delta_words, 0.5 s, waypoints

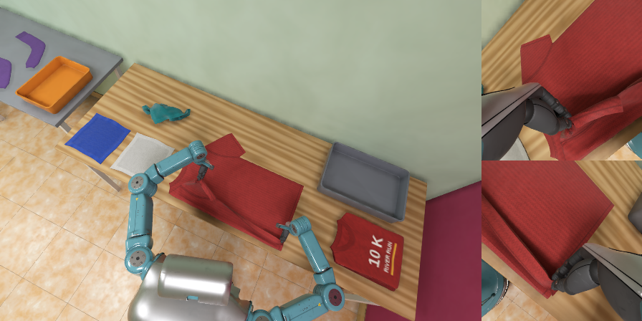R 310 1239 175, -25 80 -55, 33 61 72, 0, tips 15 38 126, 22 49 125, 5 50 125. L -115 1162 466, -25 79 -56, -33 -61 -72, 0, tips 15 -40 125, 22 -51 126, 5 -44 123. Base. Camera 1296, 7 90 44, 100 -8 0

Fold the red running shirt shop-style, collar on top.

R right 3 down 5 away 5 tipnear 2 tipleft 1t504534484i496480490m500492495 L right 7 down 17 away 16 tipnear 2 tipleft 1t503471487i496522489m500505497 B500500500
